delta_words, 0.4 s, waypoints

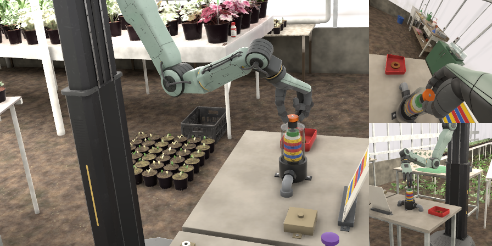R 290 594 1446, -1 100 0, 93 0 37, 29, tips 20 32 148, 31 81 149, 8 80 149, -13 48 75. Base. Camera 815, -3 37 93, 100 9 0

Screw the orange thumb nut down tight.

R right 0 cw 36 close 15t502527491i498486496m499487495r500501495 B500500500
